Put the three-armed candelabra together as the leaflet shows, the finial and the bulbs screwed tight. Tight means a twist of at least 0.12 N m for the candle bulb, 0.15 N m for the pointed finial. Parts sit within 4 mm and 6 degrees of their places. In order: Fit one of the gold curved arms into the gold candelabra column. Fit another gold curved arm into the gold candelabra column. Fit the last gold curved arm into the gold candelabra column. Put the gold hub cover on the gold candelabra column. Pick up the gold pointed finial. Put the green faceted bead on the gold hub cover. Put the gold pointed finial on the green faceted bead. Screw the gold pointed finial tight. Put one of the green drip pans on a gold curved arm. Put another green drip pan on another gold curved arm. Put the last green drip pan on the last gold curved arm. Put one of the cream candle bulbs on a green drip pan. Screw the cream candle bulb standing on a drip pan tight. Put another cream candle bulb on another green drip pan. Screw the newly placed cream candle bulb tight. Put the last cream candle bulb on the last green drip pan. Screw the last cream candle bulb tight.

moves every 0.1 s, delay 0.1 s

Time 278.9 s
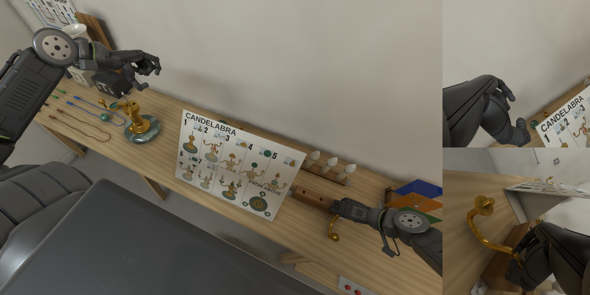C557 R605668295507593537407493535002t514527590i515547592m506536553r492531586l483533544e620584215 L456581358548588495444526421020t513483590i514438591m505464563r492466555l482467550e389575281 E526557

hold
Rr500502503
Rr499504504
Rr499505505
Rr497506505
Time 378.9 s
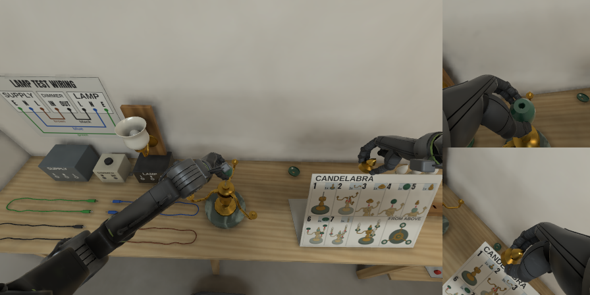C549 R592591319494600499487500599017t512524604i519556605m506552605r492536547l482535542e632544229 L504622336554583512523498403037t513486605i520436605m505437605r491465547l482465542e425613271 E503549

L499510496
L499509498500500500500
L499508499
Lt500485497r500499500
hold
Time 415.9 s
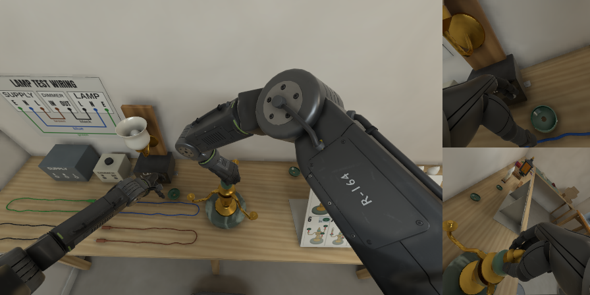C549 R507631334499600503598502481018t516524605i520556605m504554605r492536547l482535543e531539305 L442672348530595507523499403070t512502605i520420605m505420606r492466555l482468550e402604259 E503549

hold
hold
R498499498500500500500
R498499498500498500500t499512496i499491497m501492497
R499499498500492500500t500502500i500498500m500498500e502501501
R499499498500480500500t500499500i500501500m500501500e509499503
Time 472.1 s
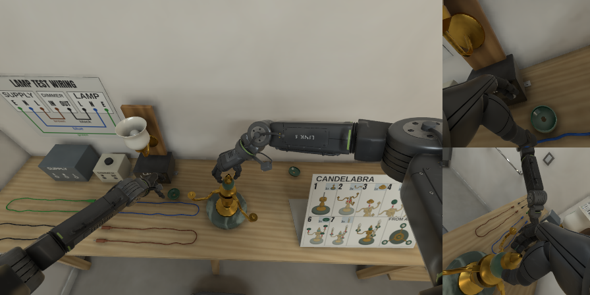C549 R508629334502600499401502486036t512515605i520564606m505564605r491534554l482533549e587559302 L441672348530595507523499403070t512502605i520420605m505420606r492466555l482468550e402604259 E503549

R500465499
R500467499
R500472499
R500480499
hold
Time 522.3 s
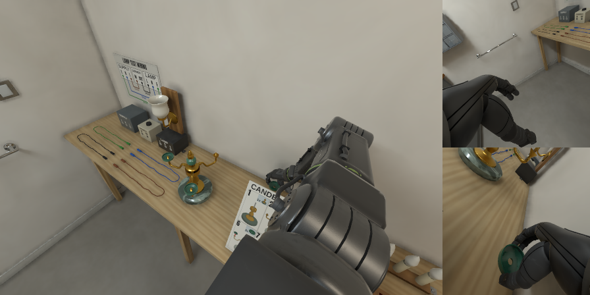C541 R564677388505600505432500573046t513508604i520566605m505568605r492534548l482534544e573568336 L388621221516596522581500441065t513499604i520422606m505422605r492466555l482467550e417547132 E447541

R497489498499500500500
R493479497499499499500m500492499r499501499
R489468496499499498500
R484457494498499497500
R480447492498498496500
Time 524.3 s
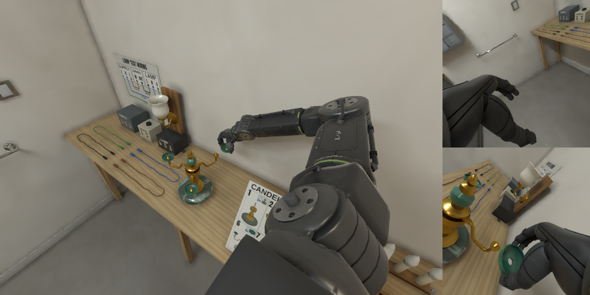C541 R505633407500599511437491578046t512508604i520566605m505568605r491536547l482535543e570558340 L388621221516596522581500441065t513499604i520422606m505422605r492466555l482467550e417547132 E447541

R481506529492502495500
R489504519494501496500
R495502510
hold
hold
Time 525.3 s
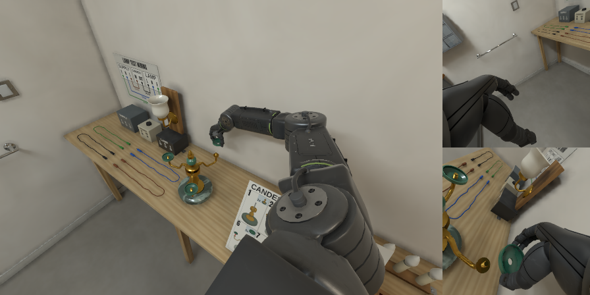C541 R497636418506600501440503580046t512508604i520566605m505568605r491536547l482535543e555568345 L388621221516596522581500441065t513499604i520422606m505422605r492466555l482467550e417546132 E447541

R494516483
R495516486502500499500
R496514490
R498512494
R499509497
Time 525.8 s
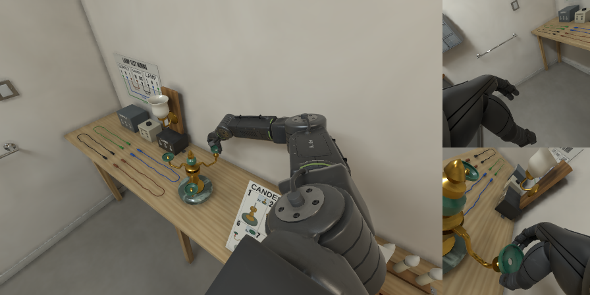C541 R495642414508600504440502580046t512508604i520566605m505568605r491536547l482535543e555570344 L388621221516596522581500441065t513499604i520422606m505422605r492466555l482467550e417546132 E447541

R500508498
R500507499
R501507499
R501506499
R501506499
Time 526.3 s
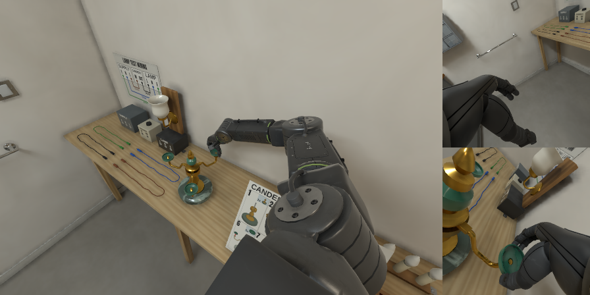C541 R495646413508600504440502580046t512508604i520566605m505568605r491536547l482535543e554571344 L388621221516596522581500441065t513499604i520422606m505422605r492466555l482467550e417546132 E447541

R500506499
hold
hold
R501500499
hold
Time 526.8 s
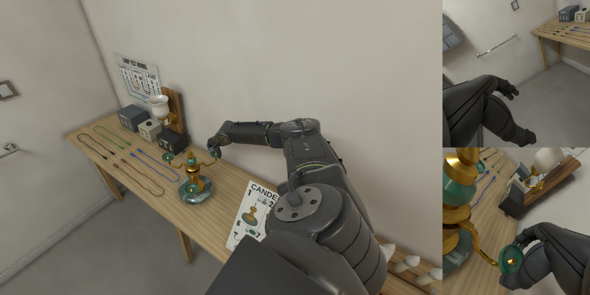C541 R495648413508600504440502580046t512508604i520566605m505568605r491536547l482535543e553573344 L388621221516596522581500441065t513499604i520422606m505422605r492466555l482467550e417546132 E447541

hold
Rt501508500i500496500m500496499
Rt500499500i500499500m500499500
Ri500501500m500501500
Rt500499500i500502500m500502500
Rt500499500i500503500m500503500
Rt500498500i500503500m500503500
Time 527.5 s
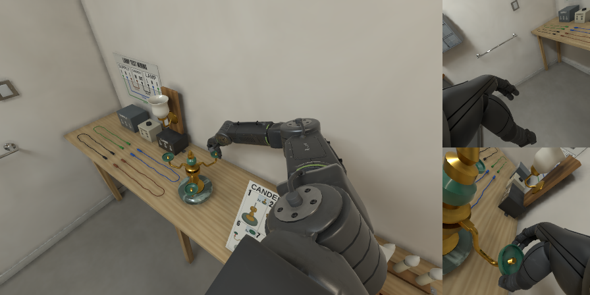C541 R495648413508600504440501580050t512506604i520568605m505569605r491536547l482535543e553573344 L388621221516596522581500441065t513499604i520422606m505422605r492466555l482467550e417546132 E447541

Rt500493500i500509500m500508500r500498502l500499502
Rt500495500i500509500r500498503
Rr500499506l501498505
Rr500499505l500499502
R500496499
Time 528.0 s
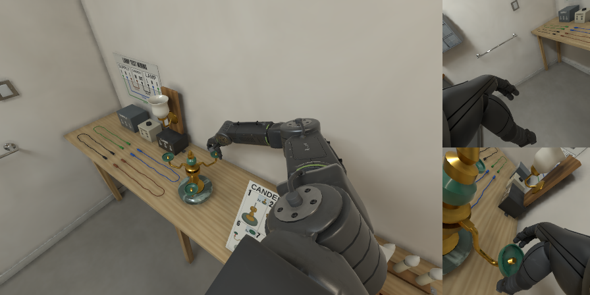C541 R495648413508600504440502580065t512500604i520578605m505578605r491534552l482533546e553573344 L388621221516596522581500441065t513499604i520422606m505422605r492466555l482467550e417546132 E447541

R500490498r500500502l500500501
R499482498t500501500r500500502
R498474498
R498469498l500500501
R498465497l500500501
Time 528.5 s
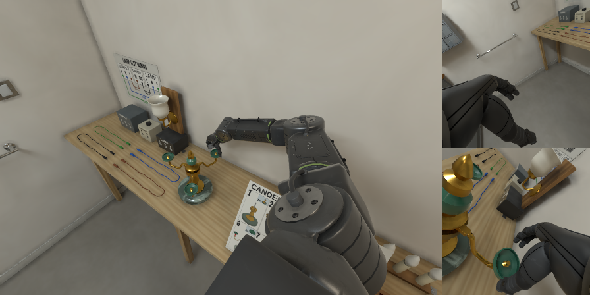C541 R494643412508600505440501580065t512500604i520578605m505578605r492534555l482533548e555571344 L388621221516596522581500441065t513499604i520422606m505422605r492466555l482467550e417546132 E447541

R498467497l500500501
R498471498l501500501
R499480498
hold
Rl500500501
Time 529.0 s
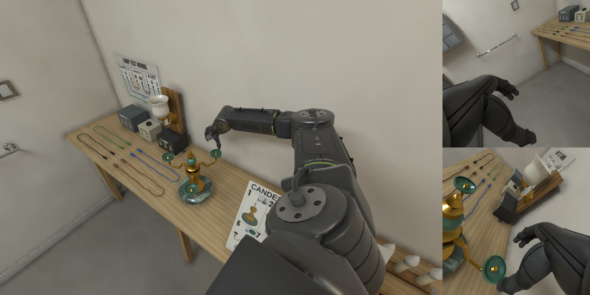C541 R493632412508600505440501580065t512501604i520578605m505578605r492534555l482533549e558566344 L388621221516596522581500441065t513499604i520422606m505422605r492466555l482467550e417546132 E447541

R501498499
hold
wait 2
R500499499e499507499
Re500513497
Re500518496
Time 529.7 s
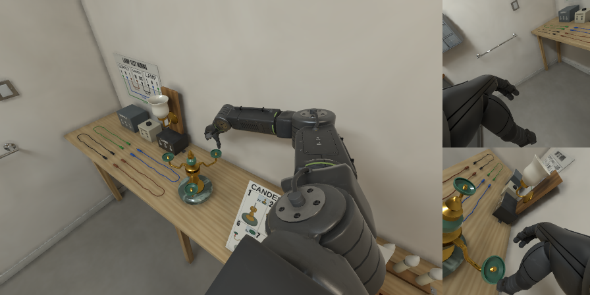C541 R493631412508600504440501580065t512501604i520578605m505578605r492534555l482533550e558566344 L388621221516596522581500441065t513499604i520422606m505422605r492466555l482467550e417546132 E447541

Re500521495
Re499524494
Re498527492
Re496530491
Re494534489
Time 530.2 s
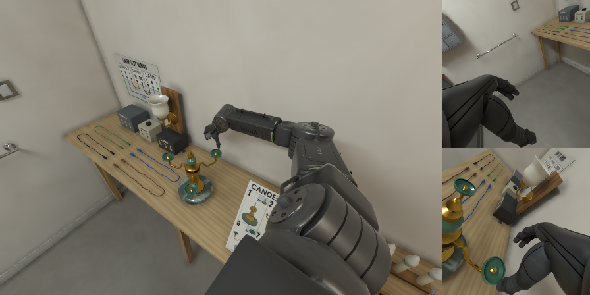C541 R493631412508600504440502580065t512501604i520578605m505578605r492534555l482533550e558574342 L388621221516596522581500441065t513499604i520422606m505422605r492466555l482467550e417546132 E447541

Re490537488
Re486539486
Re483537486
hold
hold
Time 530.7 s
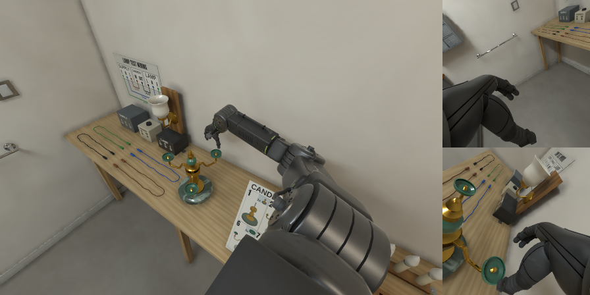C541 R493631412508600504440502580065t512501604i520578605m505578605r492534555l482533550e555588337 L388621221516596522581500441065t513499604i520422606m505422605r492466555l482467550e417547132 E447541

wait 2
R501499499
hold
R502499499t500504500i500497500m500497500
R507496496500499502500t500506500i500492500m500492500
R515493492499497505500t500506500i500489500m500490500
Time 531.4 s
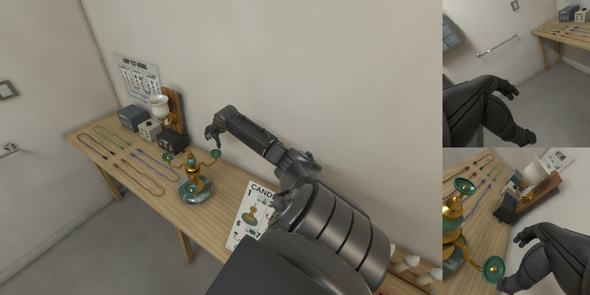C541 R493631412508600504440502580064t512501604i520578605m505578605r492534555l482533550e553591336 L388621221516596522581500441065t513499604i520422606m505422605r492466555l482467550e417547132 E447541

R525488486499495509500t500506500i500495500m500495500e533496488
R535483481498494512500t500505500i500496500m500496500e543495481
R545479475498492515500t500503500m500499500e550497472
R554475471497491517500t501507500i499495500m500496500r500500499l500500499e549503463
R562472468498492517500t500501500i500499500m500499500r500501500l501500500
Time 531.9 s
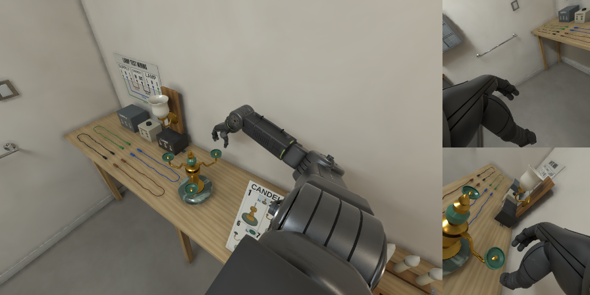C541 R503627406496600503435495576046t512510604i520568605m505568605r492534555l482533550e567590330 L388621221516596522581500441065t513499604i520422606m505422605r492466555l482467550e417546132 E447541

R567472467499495516500t500507500i500497500m500496500r500500499l500500499
R570474466501498513500t500499500i500501500m500501500r500500501l500500501
R572477466502502509500i500501500m500501500
R573480466503506505500
R573482466504509501500
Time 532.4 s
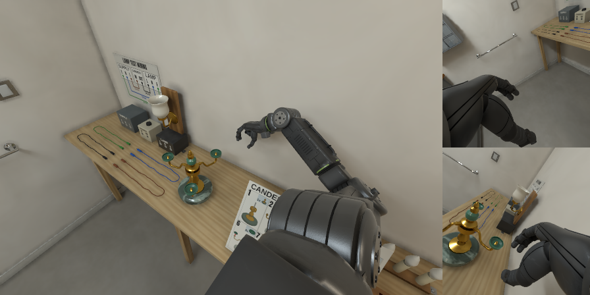C541 R528616394475597502433481572040t513513604i520566605m505567605r492534556l482533550e582596311 L388621221516596522581500441065t513499604i520422606m505422605r492466555l482467550e417547132 E447541

R573485465504512498500e526498445
R573486465504514497500e526493444
R572489464504515497500e522493443
R572492462503516497500
R570497460502517498500
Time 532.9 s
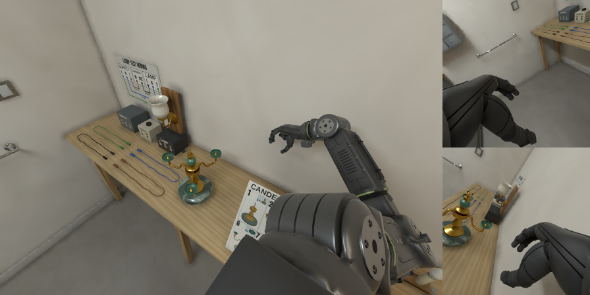C541 R556610381476596512445476580042t513512604i520567605m505567605r492534556l482533550e591596289 L388621221516596522581500441065t513499604i520422606m505422605r492466555l482467550e417547132 E447541

R569500458502518498500
R567505455501519499500e494507446
R565508453500519500500e489509450
R564511452499519501500
R563513452499519501500
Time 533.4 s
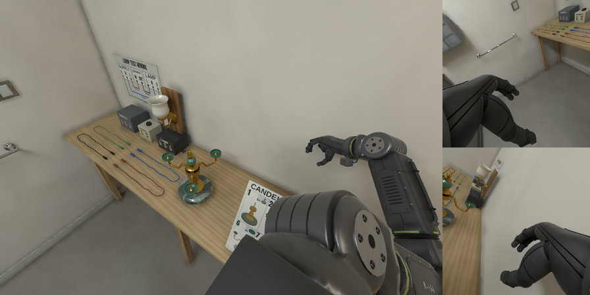C541 R582609367482596520464474590042t513512604i520567605m505567605r492534556l482533550e592598267 L388621221516596522581500441065t513499604i520422606m505422605r492466555l482467550e417547132 E447541

R562515451499519501500
R561517452499519500500
R559520453498517500500
R556523456497514499500
R551528459495510498500
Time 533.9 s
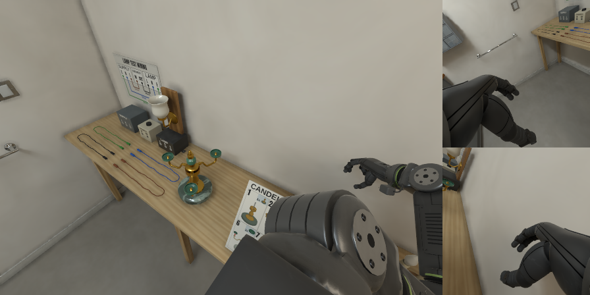C541 R607614349486596524488474596042t513512604i520567605m505567605r492534556l482533550e587599252 L388621222516596522581500441065t513499604i520422606m505422605r492466555l482467550e417547132 E447541

R547532462494507497500
R542535466493503497500
R538537469493501497500
R534538472492498496500
R531540474491497495500
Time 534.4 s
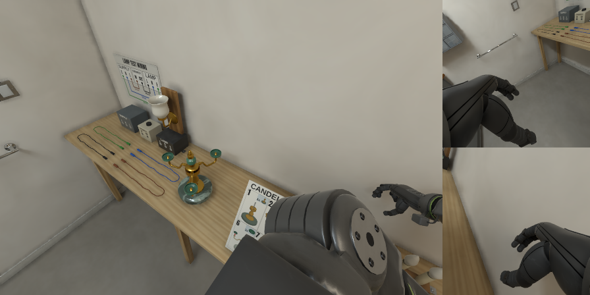C541 R627626333491598519499481598042t513512604i520567605m505567605r492534556l482533550e586598247 L388621222516596522581500441065t513499604i520422606m505422605r492466555l482467550e417547132 E447541

R529540475491496495500
R528540476491495495500
R527538478492495495500
R524535480492495496500
R519529484493496496500
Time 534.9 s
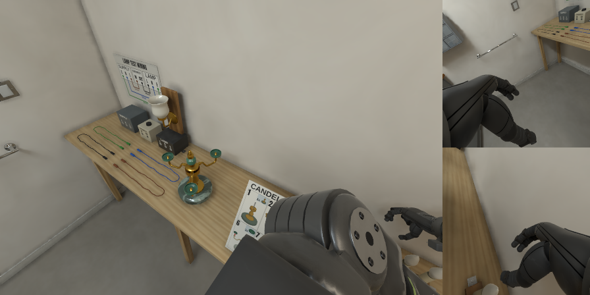C541 R641644321496600507492493599042t513512604i520567605m505567605r492534556l482533550e589597251 L388621222516596522581500441065t513499604i520422606m505422605r492466555l482467550e417547132 E447541

R514522488
R509513492497499498500
hold
hold
hold
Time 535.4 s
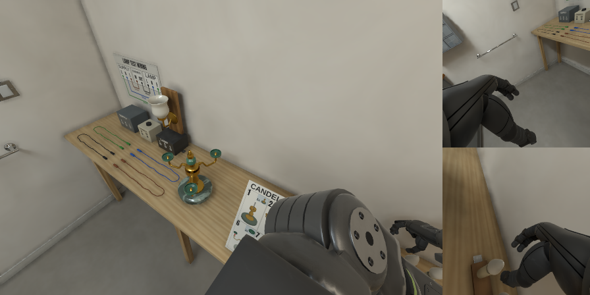C541 R647652316500600501488499599042t513512604i520567605m505567605r492534556l482533550e591596256 L388621222516596522581500441065t513499604i520422606m505422605r492466555l482467550e417547132 E447541

hold
hold
hold
R499500501
R499501502
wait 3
R500505503
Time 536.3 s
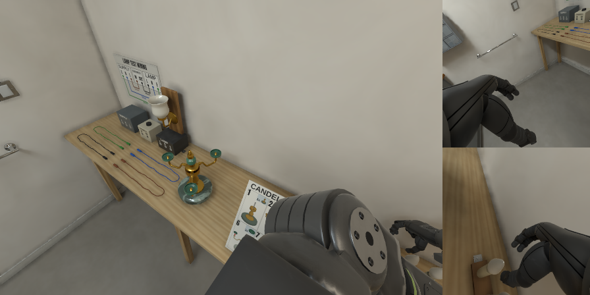C541 R647653316500600500488500599042t513512604i520567605m505567605r492534556l482533550e591596256 L388621222516596522581500441065t513499604i520422606m505422605r492466555l482467550e417547132 E447541

R500512504499499500500
R500520505
R500524506
R500526504499500500500
R499526502
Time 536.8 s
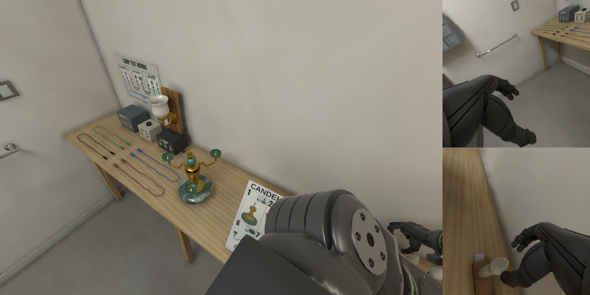C541 R647658318500600500488500599042t513512604i520567605m505567605r492534556l482533550e591597259 L388621222516596522581500441065t513499604i520422606m505422605r492466555l482467550e417547132 E447541

R499524501
R499522500
R500518501
R500514500
R500509500
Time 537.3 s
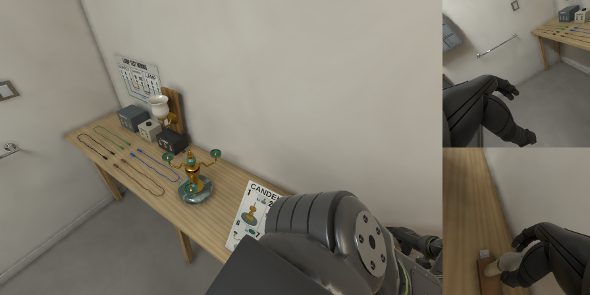C541 R647668318499600499488501599042t513512604i520567605m505567605r492534556l482533550e591599265 L388621222516596522581500441065t513499604i520422606m505422605r492466555l482467550e417547132 E447541

hold
hold
hold
hold
Rt500505500i500495500m500495500
hold
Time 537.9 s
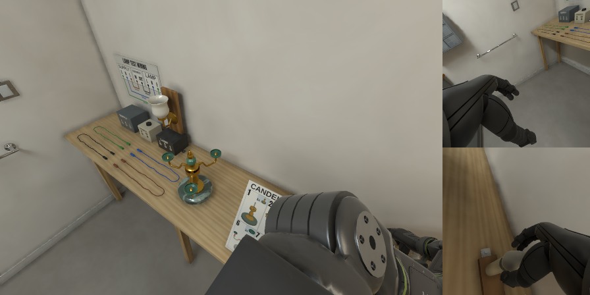C541 R647670318500600499488501599042t513512604i520567605m505567605r492534556l482533550e591599267 L388621222516596522581500441065t513499604i520422606m505422605r492466555l482467550e417547132 E447541

Rt500505500i500495500m500495500
Rt500504500i500495500m500495500
Rt500504500i500495500m500495500
Ri500495500m500495500
Rt500504500i500494500m500495500
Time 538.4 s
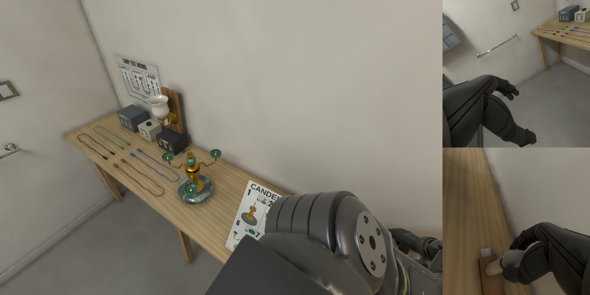C541 R647670318500600499488501599028t513518604i520559605m505560605r492534556l482533550e591599267 L388621222516596522581500441065t513499604i520422606m505422605r492466555l482467550e417547132 E447541

Rt499500500i500498500m500499500
Rt500506499i499498499m500498499r500500499l500500499
Rt501513497i499496498m500496498r500500497l500500498
Rt502517496i499494498m500493497l501500498
Rt501515496i499493498l501500498
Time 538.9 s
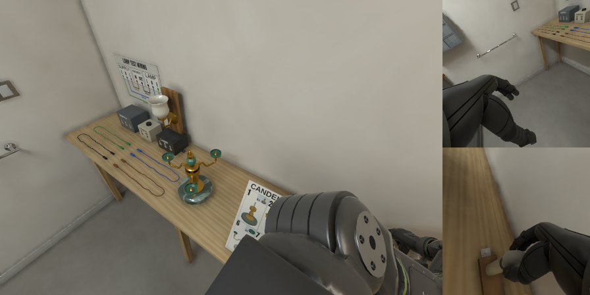C541 R647670318500600499488501599025t513519604i520557605m505558605r492534554l482533549e591599267 L388621222516596522581500441065t513499604i520422606m505422605r492466555l482467550e417547132 E447541

R500497501t501515496i499492498m500492497r500500498l501501498
R500491501r500500498
R500484500r500500498l500500498
R499479500r500500498l500500498
R499477500
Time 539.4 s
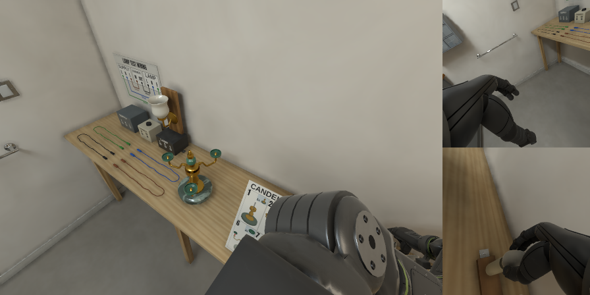C541 R647667318500600499488501599024t513520604i520556605m505557605r492534551l482534546e591599265 L388621221516596522581500441065t513499604i520422606m505422605r492466555l482467550e417547132 E447541

R499475500r500500498l500500498
R499473501
R500470500
R500470500r500501498l500501499
R499473500
